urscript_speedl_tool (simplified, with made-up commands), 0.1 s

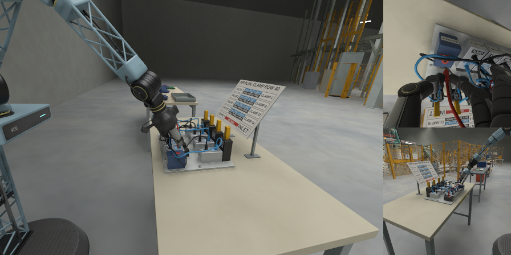R -47 309 717, 38 86 34, -51 -11 86, 5, tips 0 -16 175, 30 102 174, 0 13 178, -30 98 175. Base. Camera 1309, 2 32 95, 100 -5 0

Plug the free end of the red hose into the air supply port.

speedl(in_tool([0.029, -0.001, 0.032, 0.00, 0.00, 0.00]), a=5)
rq_move(255)
set_thumb([0.000, 0.000, 0.000])
set_index([0.000, 0.000, 0.000])
set_middle([0.000, 0.000, 0.000])
set_ring([0.000, 0.000, 0.000])
set_base([0.000, 0.000, 0.00])
